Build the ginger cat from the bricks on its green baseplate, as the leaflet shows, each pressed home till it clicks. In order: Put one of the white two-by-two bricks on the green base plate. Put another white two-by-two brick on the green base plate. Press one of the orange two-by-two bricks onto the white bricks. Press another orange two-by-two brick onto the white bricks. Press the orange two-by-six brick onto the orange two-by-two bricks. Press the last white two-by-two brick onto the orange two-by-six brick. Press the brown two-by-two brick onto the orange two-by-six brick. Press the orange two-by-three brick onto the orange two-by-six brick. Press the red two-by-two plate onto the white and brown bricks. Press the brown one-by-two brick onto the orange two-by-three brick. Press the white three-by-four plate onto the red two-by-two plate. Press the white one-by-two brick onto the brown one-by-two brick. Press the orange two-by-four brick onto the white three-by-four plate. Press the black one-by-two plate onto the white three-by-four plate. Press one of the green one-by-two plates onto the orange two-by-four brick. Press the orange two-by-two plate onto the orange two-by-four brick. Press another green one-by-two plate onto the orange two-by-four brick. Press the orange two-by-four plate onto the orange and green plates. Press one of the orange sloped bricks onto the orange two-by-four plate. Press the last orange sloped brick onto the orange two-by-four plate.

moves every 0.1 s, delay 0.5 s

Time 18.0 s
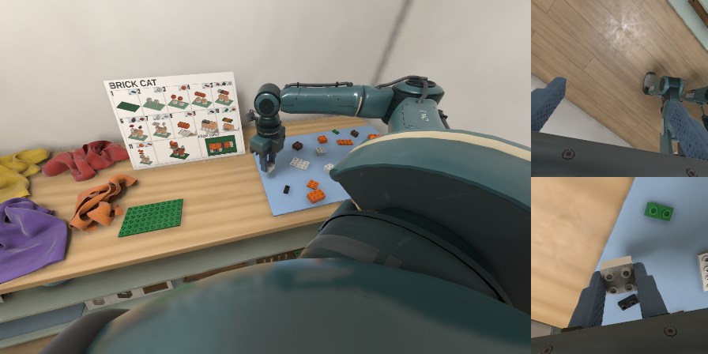C546 R498599358501600501558499581031e574540345 L363561205500600500571500570110e403520143 E456546

R450500479500487501500 Le500499500
R449500479500486501500
R449500479500486500500
R450501479500486500500
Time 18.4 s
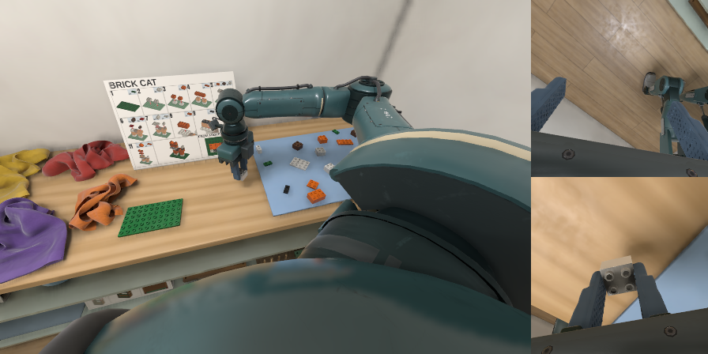C546 R477599349500600500540500592031e555543353 L363561205500600500571500570110e403520143 E456546

R450500479500486501500
R449500478500486501500
R449500479501486501500
R449500479501486501500
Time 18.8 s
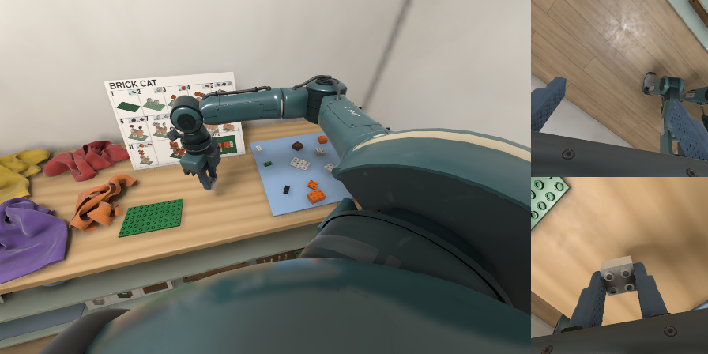C546 R455599340500600500521500598031e532543354 L363561205500600500571500570110e403520143 E456546

R449499479500486501500
R451501480500487501500
R461510485501490501500
R474519490501493500500
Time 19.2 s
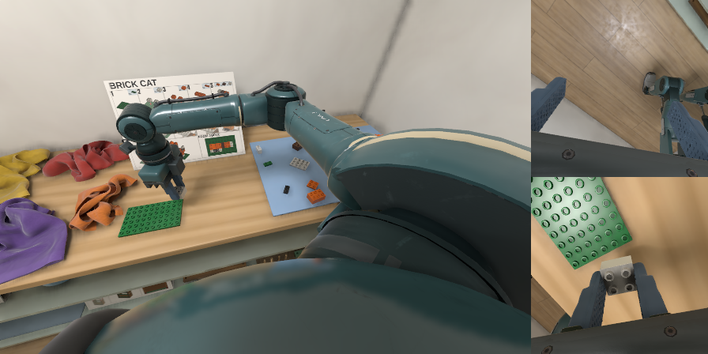C546 R434599331501600499500501600031e510544349 L363561205500600500571500570110e403520143 E456546

R487523496500496500500
R496520499
R500512500
R501504501
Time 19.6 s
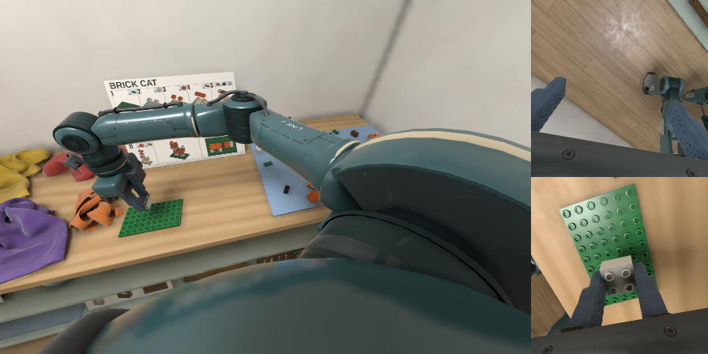C546 R414600322500600500481500598031e489544337 L363561205500600500571500570110e403520143 E456546

hold
hold
R500500500
hold
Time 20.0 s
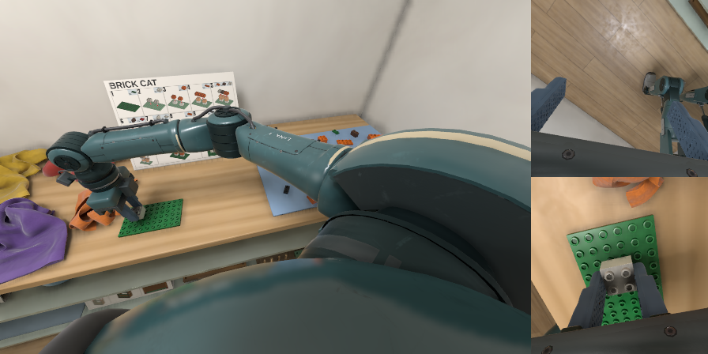C546 R409608319500600500476500597031e482548331 L363561205500600500571500570110e403520143 E456546

hold
R500502499e499497500
R501503498
R500503499
R499503500
R498503500
R498503500
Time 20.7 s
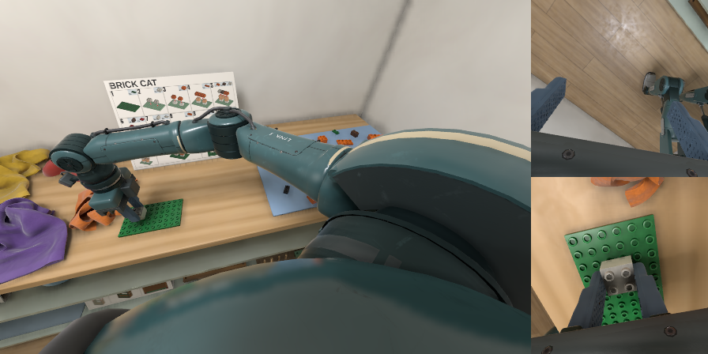C546 R409609320500600500476500597031e483549331 L363561205500600501571500570110e403520143 E456546

R499505500
R500508500
R500511500
R500512500
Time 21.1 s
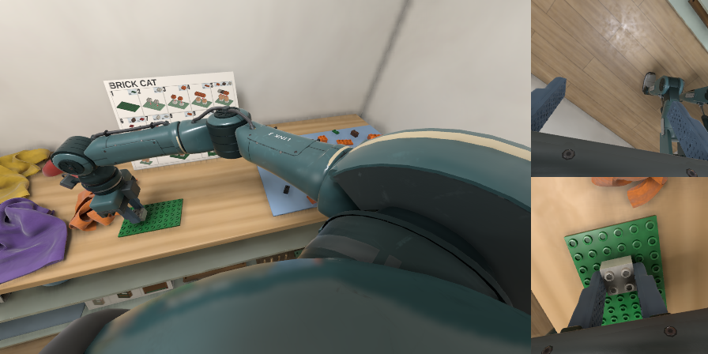C546 R409610319500600500476500597031e482549330 L363561205500600501571500570110e403520143 E456546

hold
hold
R500506500
R500502500
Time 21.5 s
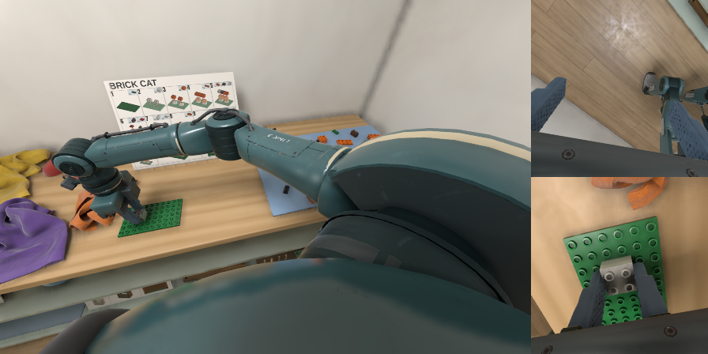C546 R408611319500600500476500597031e482549330 L363561205500600501571500570110e403520143 E456546

hold
R500501500
hold
hold
hold
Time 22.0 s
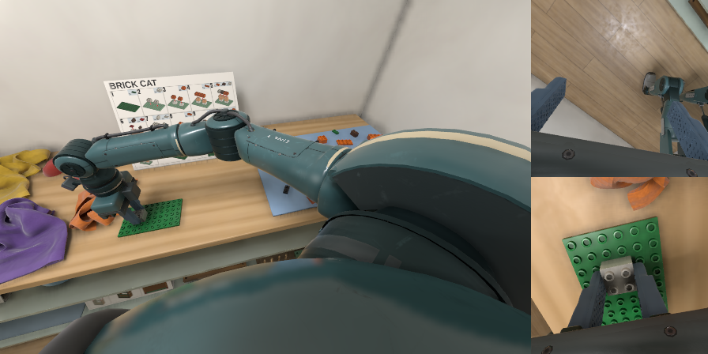C546 R408611319500600500476500597031e482549330 L363561205500600501571500570110e403520143 E456546

R500501500500500500515
R500501500500500500510
hold
hold
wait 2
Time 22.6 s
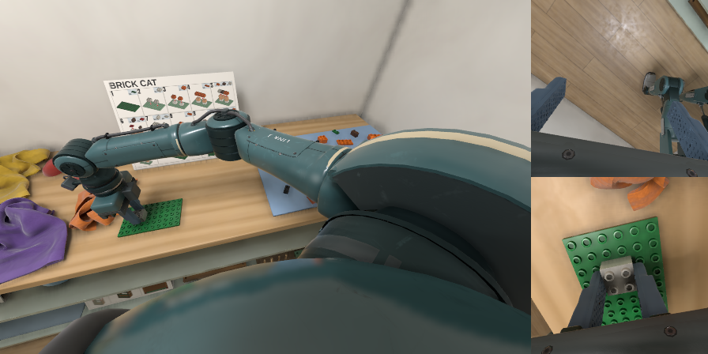C546 R408611319500600500476500597032e482549330 L363561205500600501571500570110e403520143 E456546

R500490500
R503480501500500500505
R515476507
R529480515
R541488522500501500500e538494531
R547495524e545495531
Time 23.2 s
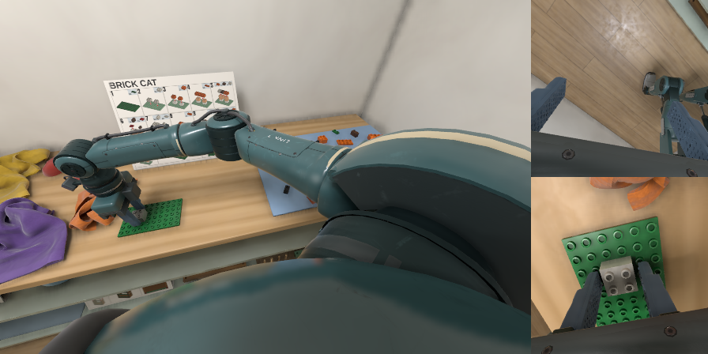C546 R408611319500600500476500597041e482550330 L363561205500600500571500570110e403520143 E456546

R550499525e548497528
R550500525e548500523
R550500525e549499519
R551499526
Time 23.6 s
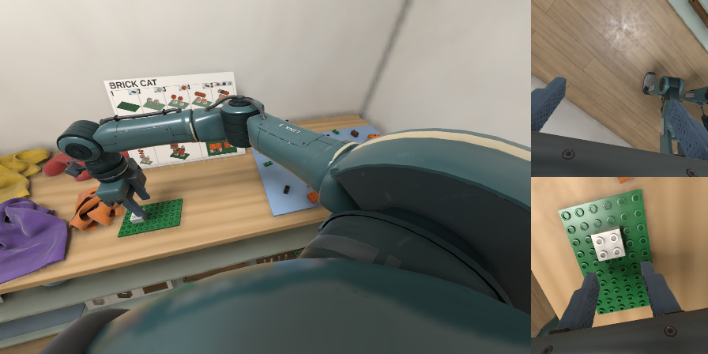C546 R416602324500600500476500597046e488546336 L363561205500600501571500570110e403520143 E456546

R550499526499501499500
R549499525
R550499525
R550499525
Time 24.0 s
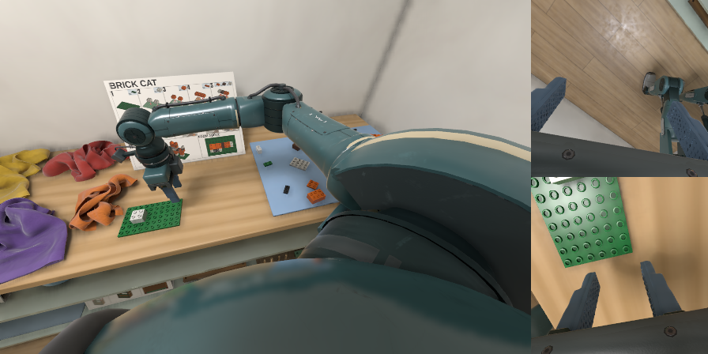C546 R437602334499600501477499597046e508545348 L363561205500600501571500570110e403520143 E456546

R550499525e550495497
R550499525e547492494
R550499526500501500500
R549499525
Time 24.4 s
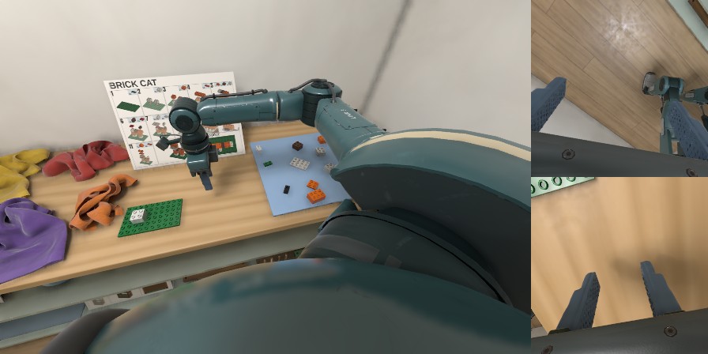C546 R458601345500600500478500597046e530544354 L363561205500600501571500570110e403520143 E456546

R550499525
R550499525
R550499526500501499500
R549499525
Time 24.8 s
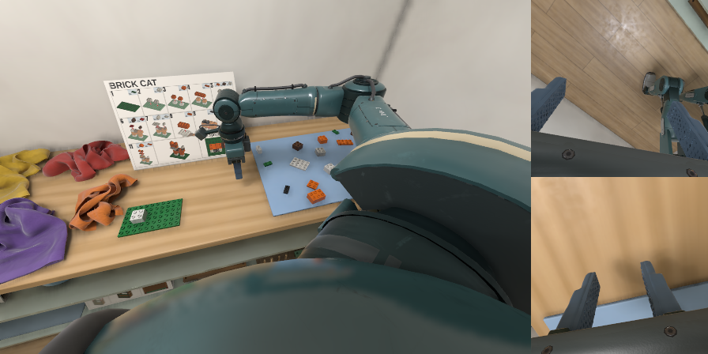C546 R479601356500600500478500597046e552542353 L363561205500600501571500570110e403520143 E456546

R549499525
R550499526
R550499525
R551499525
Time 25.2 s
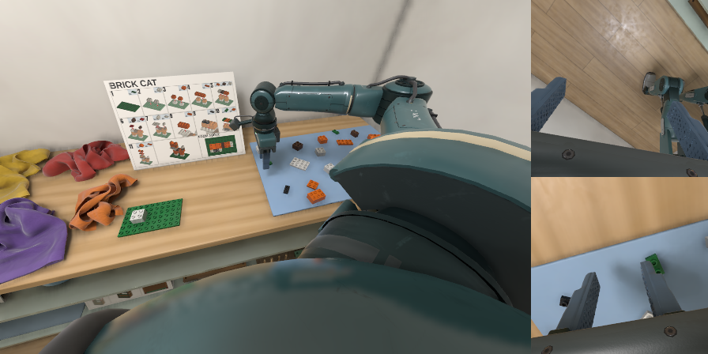C546 R500600367499600500478500598046e571541347 L363561205500600501571500570110e403520143 E456546

R550499525
R549499525
R546502523500501499500
R541506520
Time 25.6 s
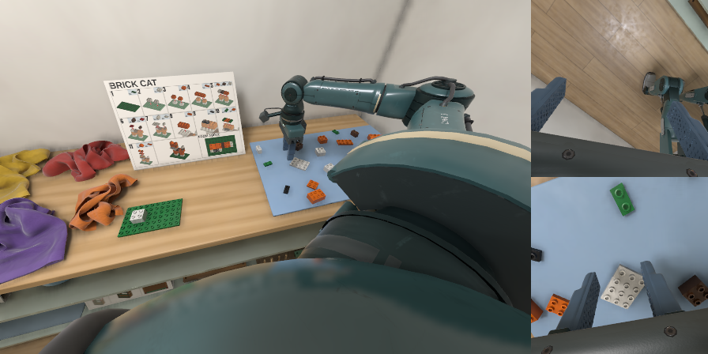C546 R521600379500600500479500598046e583539340 L363561205500600501571500570110e403520143 E456546

R529511515
R517514509
R507510504501500500500
hold
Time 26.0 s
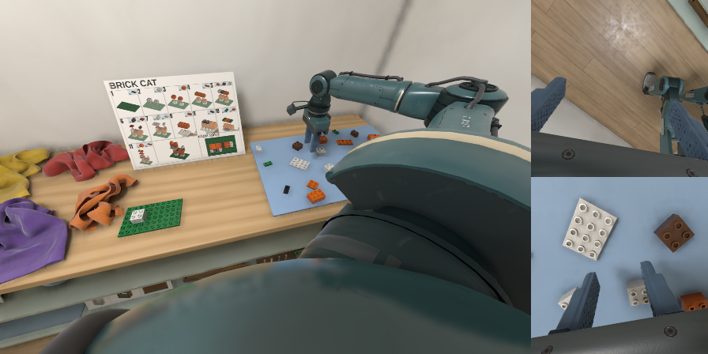C546 R542599389500600500479500598046e591538334 L363561205500600501571500570110e403520143 E456546

hold
hold
R500506500
R500511500
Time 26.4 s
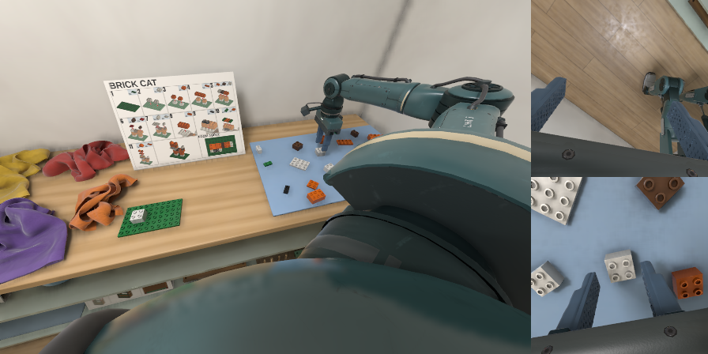C546 R553604395500600499480501598046e592538332 L363561205500600501571500570110e403520143 E456546

R500513500
R500512500
R500510500
R500507500
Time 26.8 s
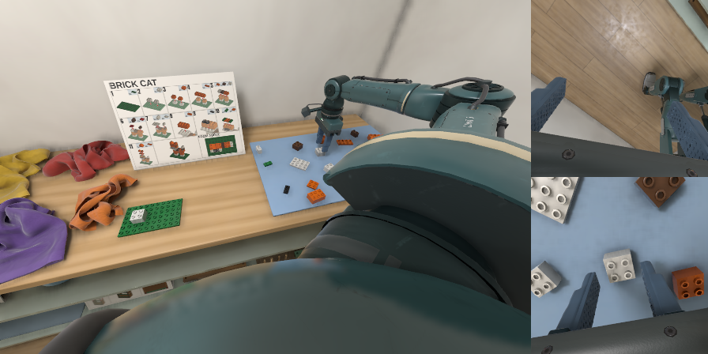C546 R553604395500600500480500598046e592538332 L363561205500600501571500570110e403520143 E456546

R499504500
hold
R500500500
R500499500500500500460
